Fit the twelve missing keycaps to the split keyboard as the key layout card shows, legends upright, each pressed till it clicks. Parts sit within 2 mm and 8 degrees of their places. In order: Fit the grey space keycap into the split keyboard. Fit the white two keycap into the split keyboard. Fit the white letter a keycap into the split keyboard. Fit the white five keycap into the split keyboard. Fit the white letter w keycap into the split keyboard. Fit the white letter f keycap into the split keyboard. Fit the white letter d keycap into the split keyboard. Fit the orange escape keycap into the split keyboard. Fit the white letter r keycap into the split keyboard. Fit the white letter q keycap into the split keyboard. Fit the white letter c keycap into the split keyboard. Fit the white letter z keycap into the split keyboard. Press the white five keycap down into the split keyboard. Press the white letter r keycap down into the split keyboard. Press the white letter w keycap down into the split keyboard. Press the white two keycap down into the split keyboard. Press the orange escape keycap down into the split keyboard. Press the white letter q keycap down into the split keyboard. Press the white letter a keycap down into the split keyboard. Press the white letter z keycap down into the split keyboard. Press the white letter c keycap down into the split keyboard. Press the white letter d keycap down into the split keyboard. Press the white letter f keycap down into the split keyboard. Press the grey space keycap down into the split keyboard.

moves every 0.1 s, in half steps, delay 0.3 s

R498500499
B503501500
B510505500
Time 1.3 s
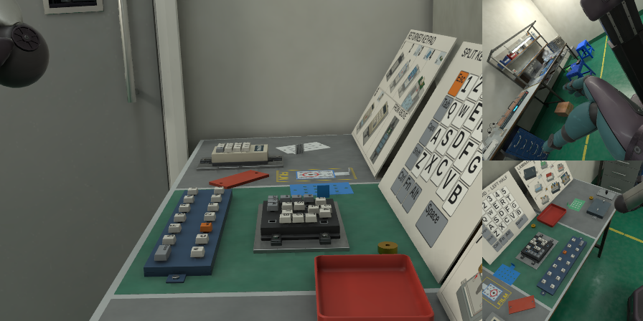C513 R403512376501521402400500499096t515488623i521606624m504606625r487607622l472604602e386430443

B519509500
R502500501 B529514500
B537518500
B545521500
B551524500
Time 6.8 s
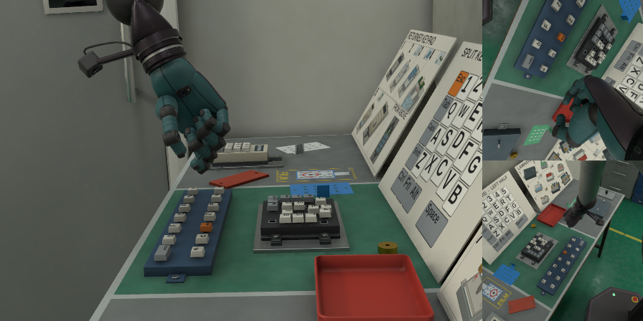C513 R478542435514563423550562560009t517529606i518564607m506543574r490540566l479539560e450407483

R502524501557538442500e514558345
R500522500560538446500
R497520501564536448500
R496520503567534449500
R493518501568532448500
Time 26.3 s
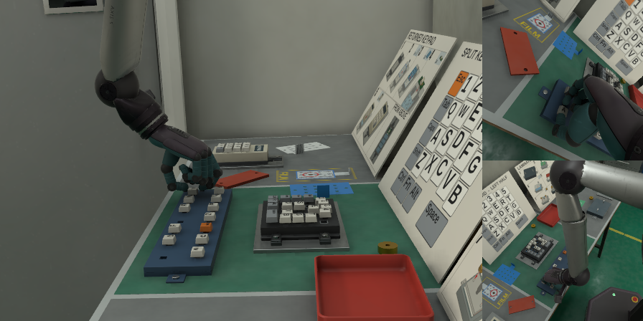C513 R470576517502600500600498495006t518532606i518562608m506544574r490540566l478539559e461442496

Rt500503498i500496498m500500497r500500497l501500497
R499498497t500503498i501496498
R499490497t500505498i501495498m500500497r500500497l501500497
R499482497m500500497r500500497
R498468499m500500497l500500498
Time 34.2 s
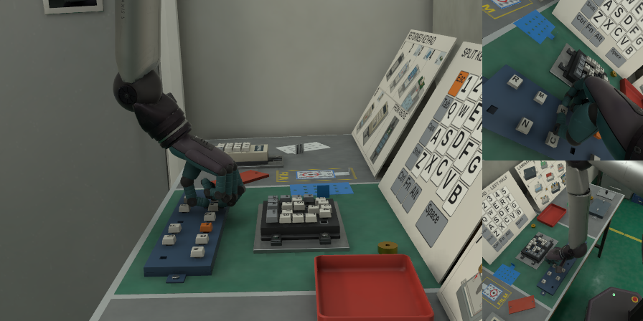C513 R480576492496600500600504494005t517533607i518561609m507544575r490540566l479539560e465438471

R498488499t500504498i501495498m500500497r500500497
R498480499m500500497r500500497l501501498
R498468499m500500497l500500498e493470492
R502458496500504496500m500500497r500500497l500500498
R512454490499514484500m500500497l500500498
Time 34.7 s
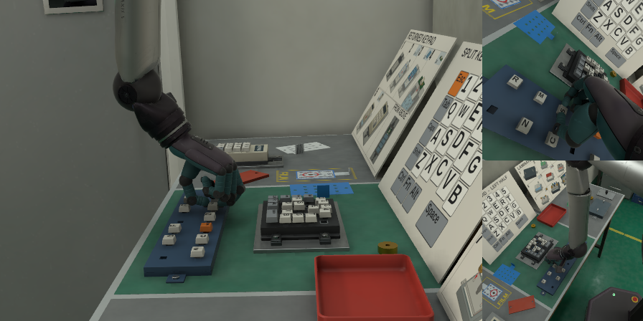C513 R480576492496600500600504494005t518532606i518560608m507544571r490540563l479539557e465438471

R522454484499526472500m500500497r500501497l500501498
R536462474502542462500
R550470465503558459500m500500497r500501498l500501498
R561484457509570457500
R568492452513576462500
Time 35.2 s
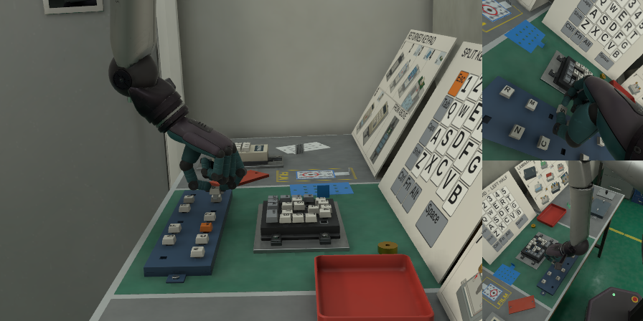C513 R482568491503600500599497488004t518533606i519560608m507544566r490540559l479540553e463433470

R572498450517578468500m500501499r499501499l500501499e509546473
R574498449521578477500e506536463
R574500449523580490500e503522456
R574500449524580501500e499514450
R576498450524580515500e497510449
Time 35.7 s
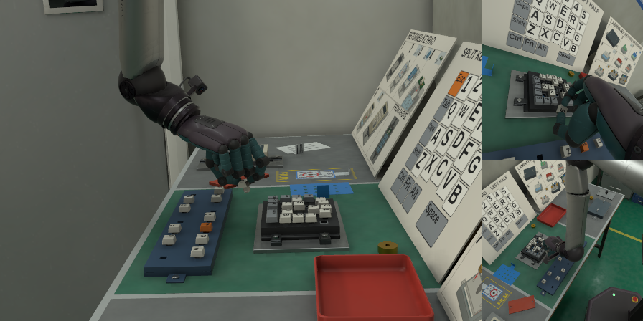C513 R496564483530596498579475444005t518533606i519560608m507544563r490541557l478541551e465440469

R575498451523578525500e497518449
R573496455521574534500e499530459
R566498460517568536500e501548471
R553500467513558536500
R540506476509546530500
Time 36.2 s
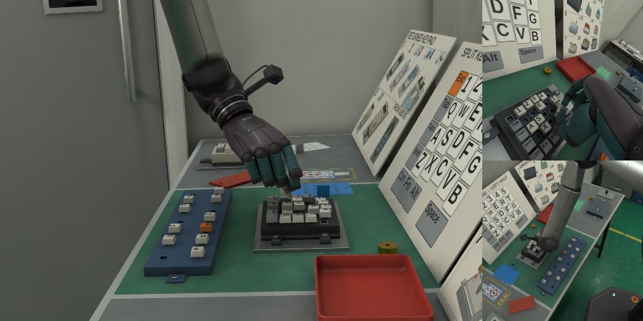C513 R511564472527596496536486408005t518533606i519560608m507545563r490542556l478542551e465444459

R524514483505532521500
R515520490502520513500
R507524495501510507500
R502524496
R498522499
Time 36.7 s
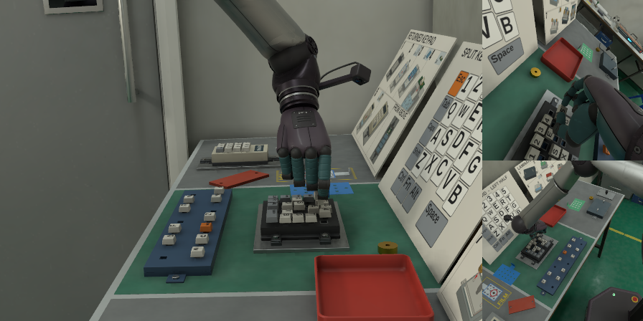C513 R522566466503600498498498400005t518533606i519560608m507545563r490542556l478542551e466454456

R498516499
hold
hold
hold
hold
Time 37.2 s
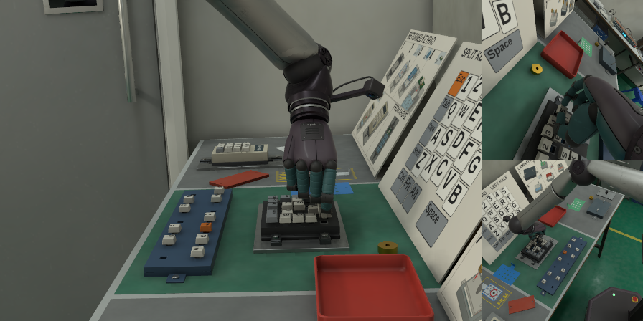C513 R523570465500600499494499400005t518533606i519560608m507545563r490542556l478542551e466460458

R498500499
R497502501
R497504501
R497506501
R498506499
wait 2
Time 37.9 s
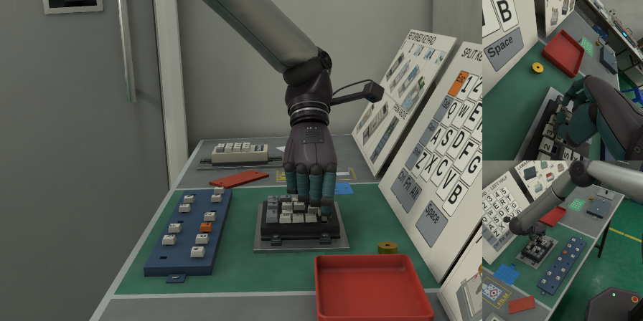C513 R523571465500600499494499400005t518533606i519560608m507545563r490542556l478542551e466461458

hold
Rt499502499i500496498r500501500
Rt500501500i500499500r500501500
Rt500498500i500502500r500499500
Rt500496501i500504500r500499500
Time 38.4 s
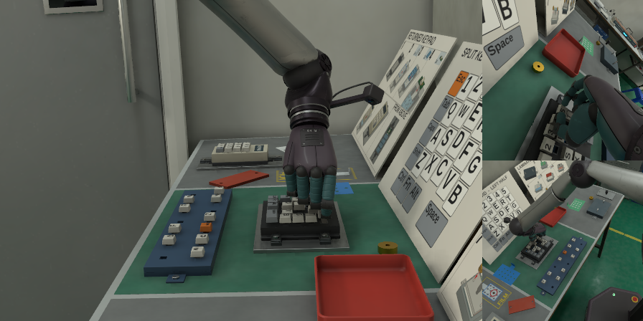C513 R523572465500600499494499400005t518533606i519560608m507545563r490542556l478542551e466462459

hold
Rt500498500
R498498499
R498492499
R493484496t500499500
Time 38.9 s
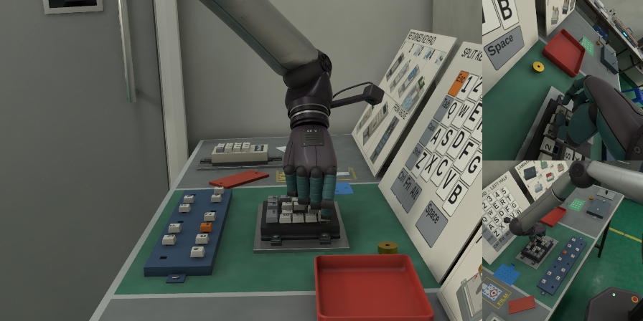C513 R523572465500600499494499400009t518530607i518564608m507545563r490542556l478542551e466462459

R474478489t500501500m500499503r500499502l500499502
R449478476m500499507r500499503l500499503
R418482462m500498507r500499507l501498506
R392488448m500500506l501499504
R370492438m500500505r500500504l500500503
R357496432t500499500r500500502l500500502
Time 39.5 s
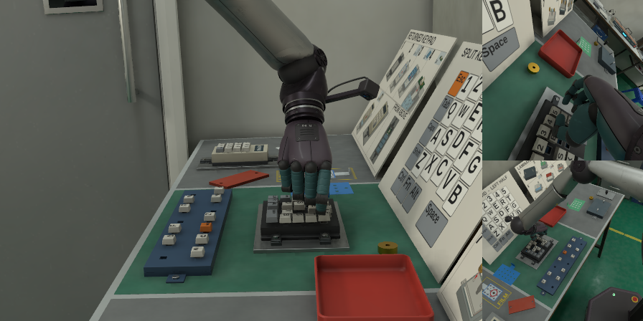C513 R519570464500600499494499400009t518530606i518564608m507544566r490541558l478541553e466458456

R356498434t500499500r500500502
R367500439r500500502
R388508450l501500501
R414516462
R442522472e493512478
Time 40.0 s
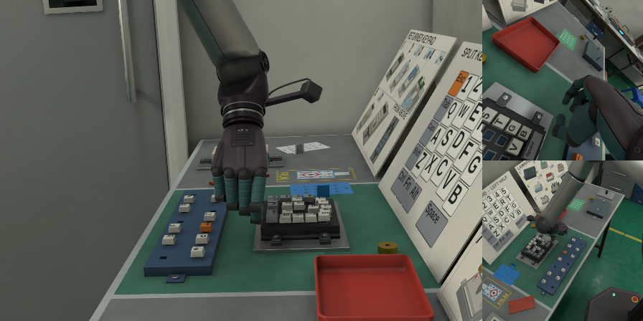C513 R498568453500600499494499400009t518530606i518564608m507543574r490540564l478540558e462445442

R464526483502500501500l500499501
R479528489506500501500
R489526494512500499500
R496522498
R498516499
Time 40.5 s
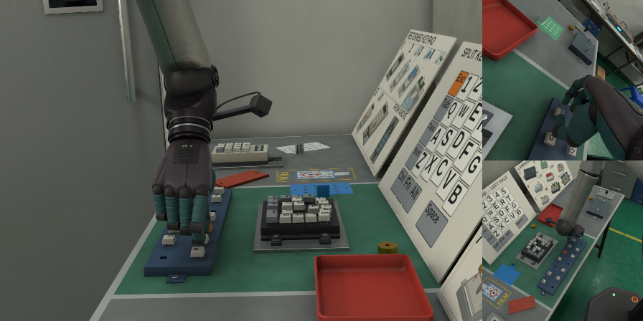C513 R478572444500600499494499400009t518529606i518564608m507543574r490540566l479539559e459443436

hold
hold
hold
hold
hold
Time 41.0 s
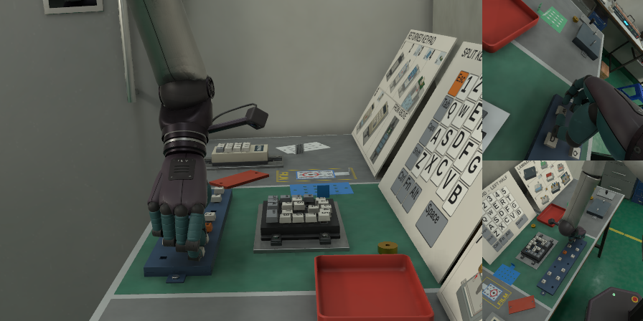C513 R477576443500600504494504400009t518529606i518564608m507543574r490540566l479539560e458445433

hold
R499500502
hold
hold
R497498501
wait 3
Rt500505500i500494499
hold
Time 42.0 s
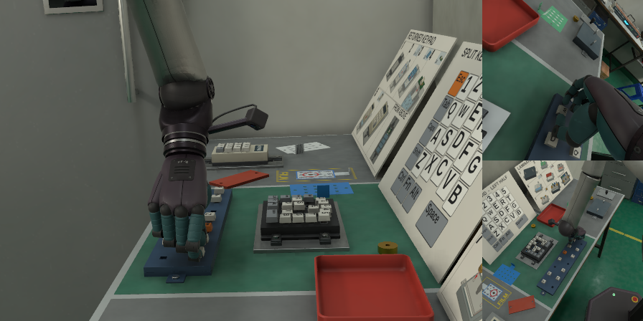C513 R477576444500600504494504400009t518529606i518564608m507543574r490540566l479539560e458446433

hold
Rt500498500i500499500
Rt500501498i500497498m500500499r500500499l500501499
Rt500503498i501496498m500500497r500500497l501500497
R497498501l501501497
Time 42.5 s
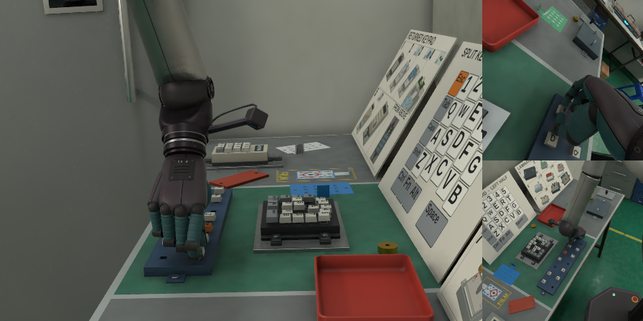C513 R477576444500600504494504400004t518532607i518560608m507543574r490540566l479539560e458445433

R497490501t500505498i501495498m500500497r500500497
R497480501m500500497r500500497l501500498
R498468499m500500497l500500498
R500458500498496499500m500500497r500500497l500500498
R504454505492488494500
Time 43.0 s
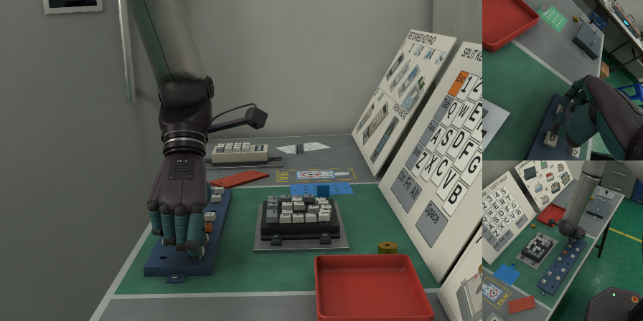C513 R477576444500600504494504400004t518532606i518560608m507543571r490540563l479540557e458445433

R511454510487476486500m500500497r500501497l500501498
R516462517485462476500
R523470521487448468500m500500497r500501498l500501498e509480534
R525482525487438464500e513500536
R529490527484432462500e517516536
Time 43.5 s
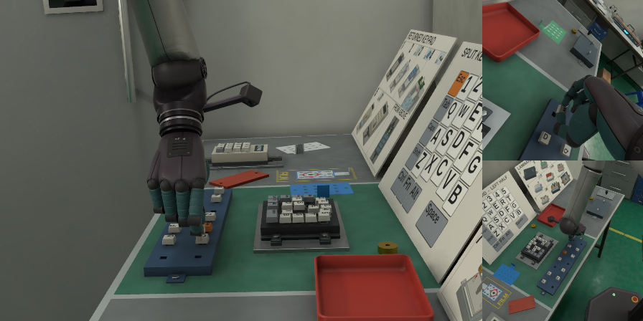C513 R478567444504600500502500400004t518533606i518560608m507543566r490540558l479540553e458438435

R531498532481428463500m500502499r500501499l500501499e521538545
R532500533477428463500e524546549
R532500535473428465500e523554551
R532498533471430469500r499501499e520556556
R532500533467432472500
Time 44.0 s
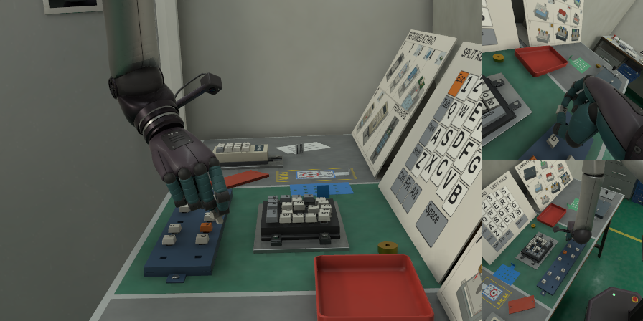C513 R485564449530595496543483412004t518533606i518559608m507545563r490542557l478542551e461438443

R532500533466432475500
R533500531463434480500
R532498530463434485500
R532500530461436489500
R532498530461436493500
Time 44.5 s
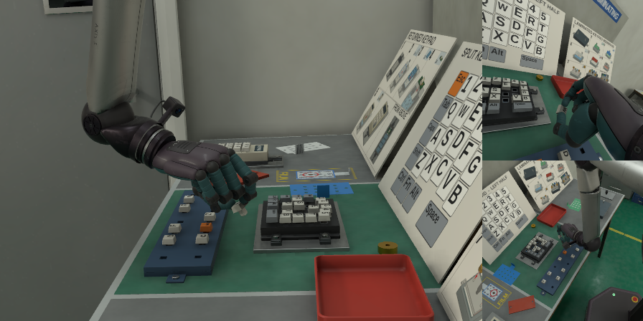C513 R493564456550586496573455448005t518533606i518559608m507545563r490542556l478542551e465448454

R533498531460436499500
R534498529460438504500
R534498529460438508500
R534498529460436511500
R534498529462436516500
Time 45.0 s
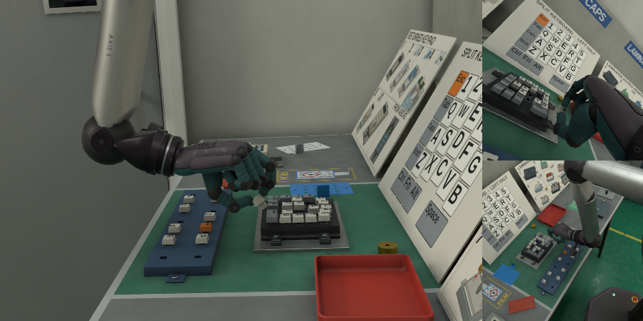C513 R500564462556583497583444499005t518533606i518560608m507545563r490542556l478542551e466452467

R534498529465434520500
R534498529466434525500
R534496529469432529500
R535496528472432533500
R535496528475430534500
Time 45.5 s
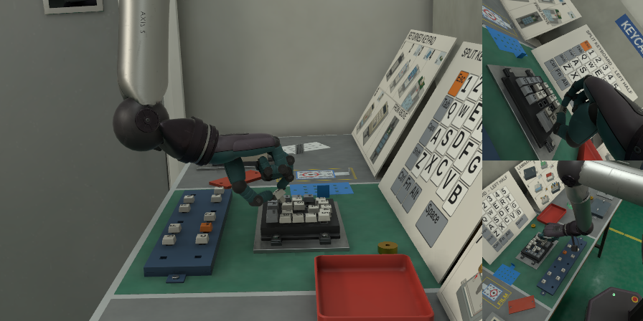C513 R508564469549587499576458550005t518533606i518560608m507545563r490542556l478542551e466447479

R535498528478428538500
R535498528481428540500e500520518
R533498524486432540500e503544515
R527500521489436537500
R520502517494446533500
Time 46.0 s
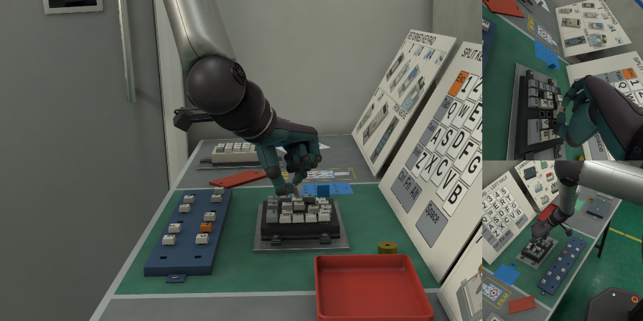C513 R515564476527596501547485587005t518533606i518560608m507545563r490542556l478542551e464443485

R516506513496458525500
R510512507500472518500
R504518505501482512500
R501524503
R499524502
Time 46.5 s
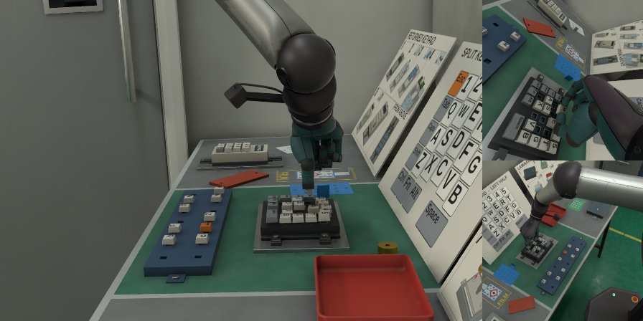C513 R519565480505600502513498599005t518533606i518560608m507545563r490542556l478542551e465452486

R497522501
R498516499
R498510499
hold
hold
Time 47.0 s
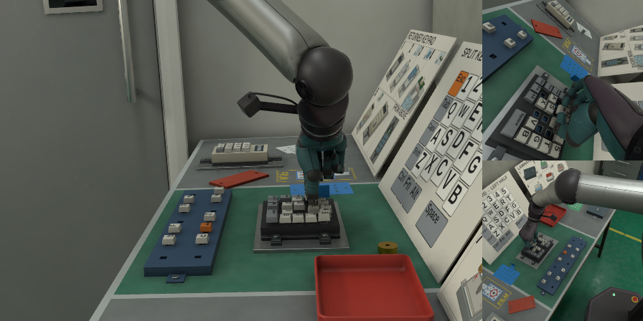C513 R520570480500600502506498600005t518533606i518560608m507545563r490542556l478542551e465460484

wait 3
R498500499
R498504499
R498508499
R498508499
hold
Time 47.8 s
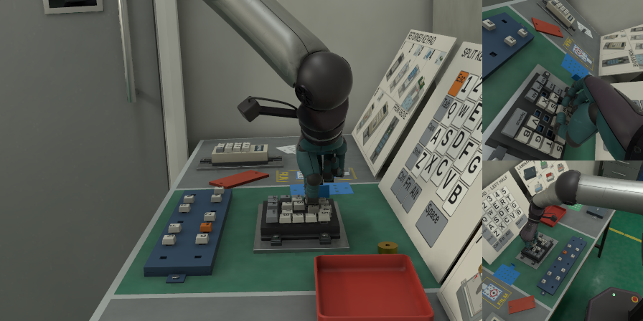C513 R520571480500600502506498600005t518533606i518560608m507545563r490542556l478542551e465461483

hold
hold
Rt501503498
Rt500502499i500498499
Rt500499500i500501500
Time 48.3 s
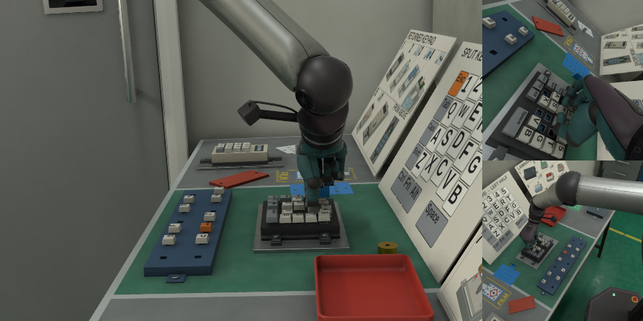C513 R520572480500600502506498600005t518533606i518560608m507545563r490542556l478542551e465462483

Rt500497500i500503500
Rt500496501i500504500
hold
Rt500498500
R498494499
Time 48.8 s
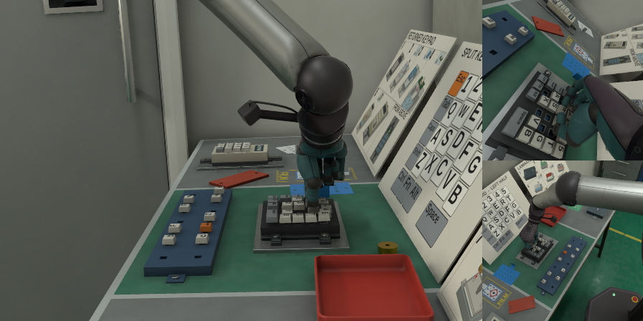C513 R520572480500600502506498600006t518532606i518561608m507545563r490542556l478542551e465462483

R498488499t500498500
R482480495t499500500i500501500m500500501r500500501l500500501
R459476492m500499505r500500503l501498503
R422480484t500501500m500498507r500499504l501497504
R389486478m500498508r500498506l500499504
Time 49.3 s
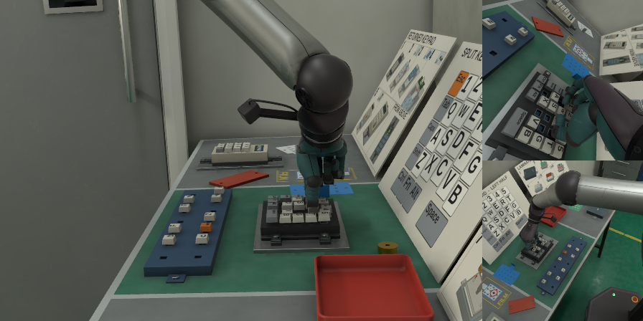C513 R520571480500600502506498600011t518528606i518564608m507545563r490542556l478542551e465462483

R359492471m499500506r500500504l500500503
R339494467i500499499r500501503l500500503
R332496466m500500502r500500502
R337498466r500500502
R359504471m500500501l501500501
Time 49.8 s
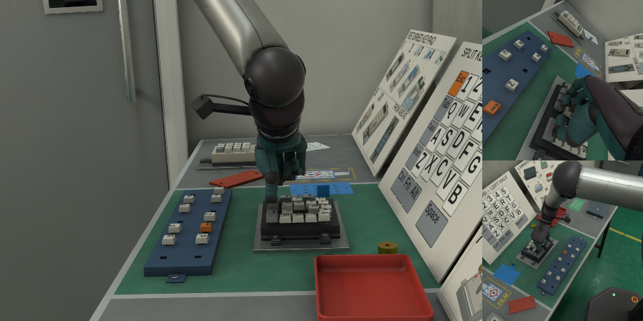C513 R501568476500600502506498600010t518529606i518565608m506543573r490541563l478540556e464451488

R386512476499500502500r500499501l501500501
R419520482r500499501
R444526486l500500501
R468528492496500500500r500500501
R484528496490500502500
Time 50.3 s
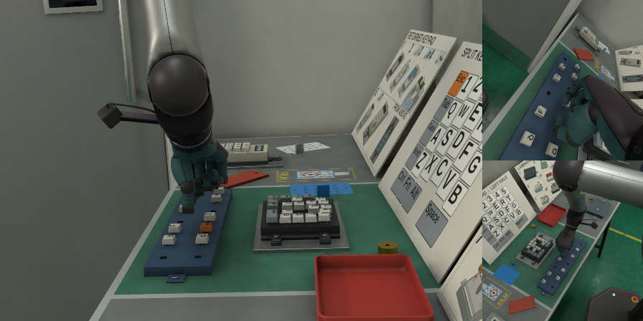C513 R472569470501600502506498600009t518529606i518564607m506543574r490541565l479539559e464445488

R493524501490500502500
R497520501493500501500
hold
R498506499
R498502499
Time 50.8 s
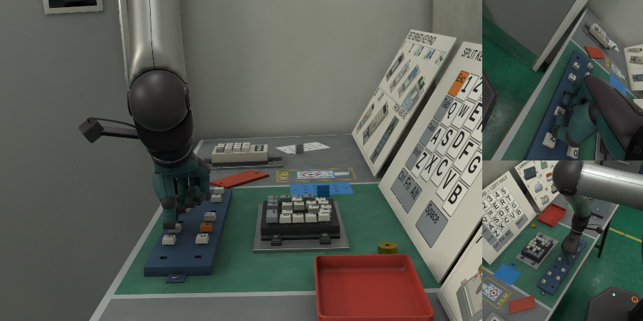C513 R467575469500600497506503600009t518529606i518564607m506543574r490541566l478539560e464448488

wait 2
Rt500502500i500498500
Rt500505500i500496500
Ri500496500
Ri500495500
Rt500498500i500499500
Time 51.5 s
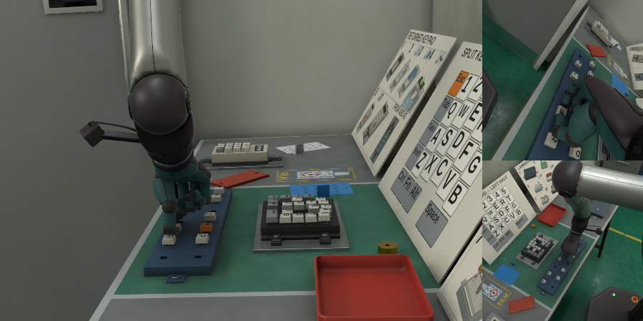C513 R467576469500600496506504600009t518530606i518564607m506543574r490541566l478539560e464449489

Rt500500499i500498499m500500499r500500499l501500499
Rt501503498i501497498m500500497r500500497l501500497
R498494499t500503498m500500497
R498486499t500505498i501495498m500500497r500500497l501500497
R498474499m500500497r500500497
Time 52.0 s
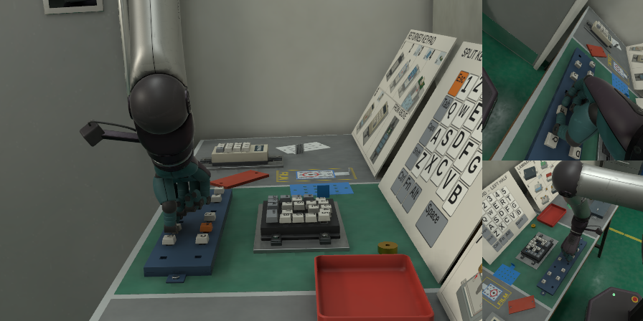C513 R467576469500600496506504600005t518532607i518560608m506543574r490541566l478539559e464449489

R498464499m500500497l500500498
R503456499505506496500m500500497r500500497l500500498
R507454499510516489500m500500497l500500498
R516456499511532479500e500462475
R522464498510546472500m500500497r500501497l500501498
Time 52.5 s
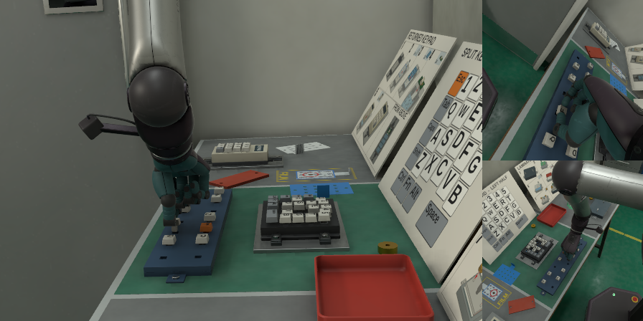C513 R467573469500600496506504600004t518532607i518560607m506544569r490540561l479540555e464446489

R528476499509558466500
R531488501511566463500
R534494500514570460500m500501498r500501499l500501499
R535498498516572461500
R536498496520572463500
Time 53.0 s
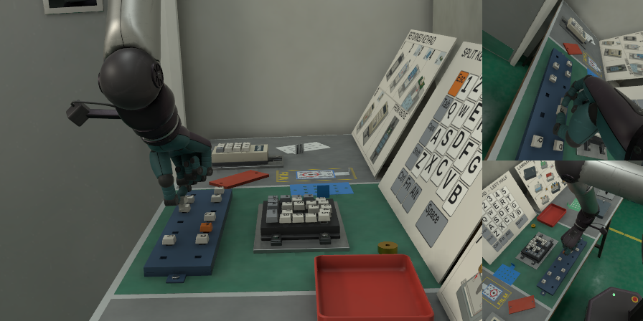C513 R471565470514599501528495596004t518532607i518560607m506544564r490541557l478540552e463439484

R536498496523572465500r499501499
R535500498527570467500
R535500498530568468500
R537500499534566475500
R537500499536566478500
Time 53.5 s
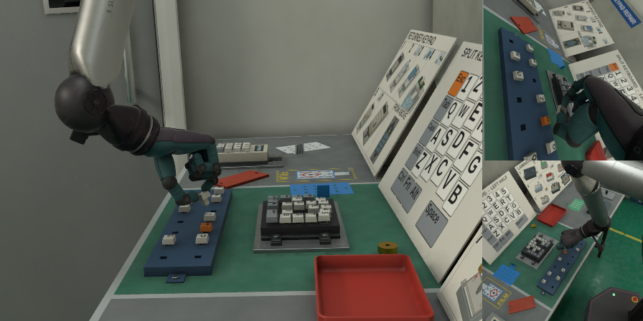C513 R479564470537593500564475573005t518532607i518560607m506545562r490542556l478541551e465443473

R537498499539566482500
R537500499539564486500
R537500499539564491500
R538498500540562496500
R538498502540562501500
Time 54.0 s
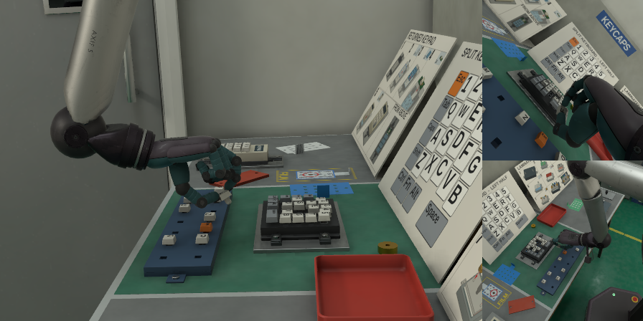C513 R488564470554584498582448523005t518532607i518560607m506545562r489542556l478542551e466452460

R538498502540564505500
R538498502540564510500
R538498502540564514500
R538498500537566520500
R538498502535566523500
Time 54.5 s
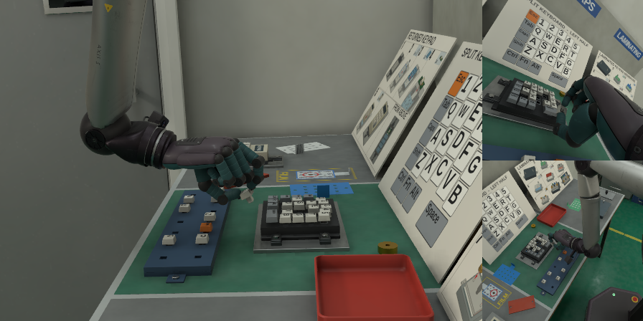C513 R496564470555584496579447470005t518532607i518560608m506545562r489542556l478542551e465455450

R538498502533568528500
R538498502531568532500e492494476
R539496503527570535500
R539498503524572535500e498518495
R537498503521570538500e503528506
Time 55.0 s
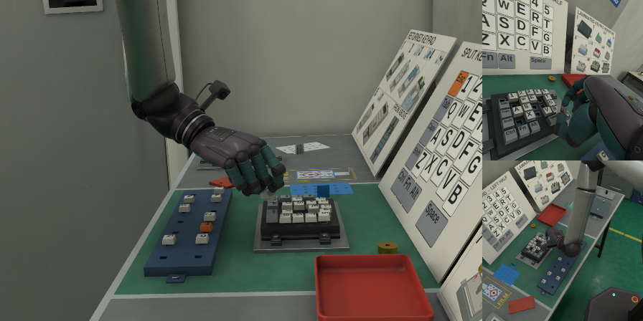C513 R503564470543590496562467429005t518532607i518560608m506545562r489542556l478542551e463453443

R534498504516568538500e505540516
R528498503512558533500
R521502502507548529500
R512510502505534521500
R509516500503522515500
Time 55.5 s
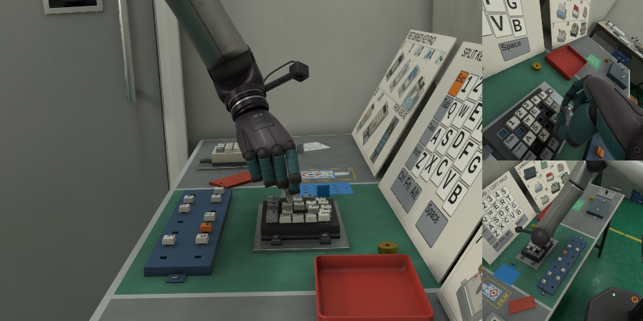C513 R511564470516599497519494402005t518532607i518560608m506545562r489542556l478542551e462456442

R504522500503512508500
R501524498
R498524499
R498520499
R498514499
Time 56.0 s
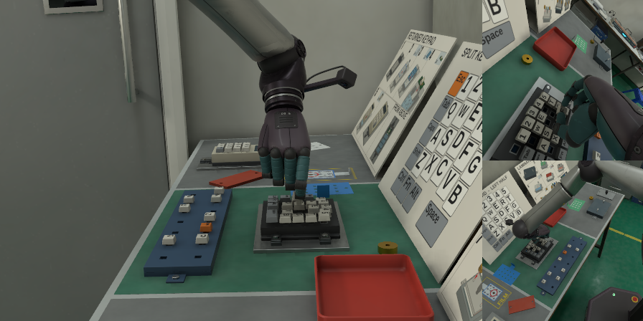C513 R514567471500600499495499400005t518532607i518560608m506545562r489542556l478542551e464463447

hold
hold
hold
hold
hold
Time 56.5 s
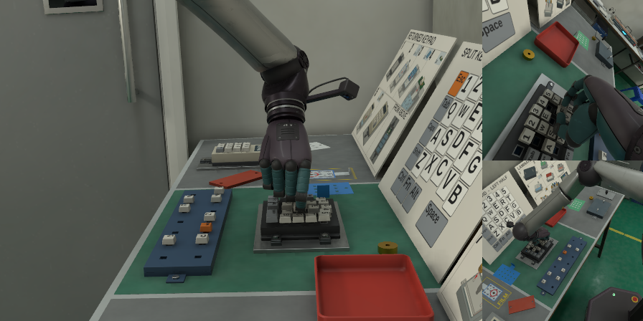C513 R514571470500600499495499400005t518532607i518560608m506545562r489542556l478542551e464466448

R500500500
R500504500
R498508499
R498508499
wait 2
R497500501
hold
